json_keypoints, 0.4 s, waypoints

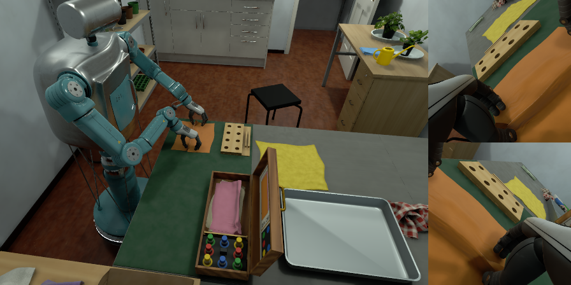R 418 34 17, 0 -1 -100, 100 0 0, 35, tips 15 21 124, 21 72 126, 4 72 126. L 419 230 17, 0 0 -100, -100 0 0, 35, tips 15 -22 124, 21 -72 125, 4 -72 125. Base. Camera 665 -957 927, -10 75 -66, 99 13 0
{"right": {"points": [417.5, 34.9, 136.6, 390.3, 34.4, 16.4, 445.8, 34.3, 16.7], "thumb": [15.3, 21.5, 124.4], "index": [20.7, 71.8, 125.5], "middle": [4.4, 72.1, 125.5]}, "left": {"points": [418.7, 229.5, 137.3, 391.4, 229.9, 17.3, 446.6, 230.1, 17.4], "thumb": [15.1, -21.8, 124.4], "index": [20.7, -72.1, 125.4], "middle": [4.3, -72.0, 125.4]}, "base": [0.0, 0.0, 0.000]}

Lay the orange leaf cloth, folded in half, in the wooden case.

{"right": {"points": [417.7, 34.8, 132.8, 390.4, 34.3, 12.6, 446.1, 34.2, 12.9], "thumb": [15.2, 20.5, 124.4], "index": [20.7, 71.9, 125.5], "middle": [4.4, 72.1, 126.0]}, "left": {"points": [418.9, 229.5, 133.6, 391.4, 229.9, 13.5, 447.0, 230.2, 13.7], "thumb": [15.1, -22.0, 124.4], "index": [20.6, -72.0, 125.4], "middle": [4.4, -71.3, 125.8]}, "base": [0.0, -0.2, 0.000]}
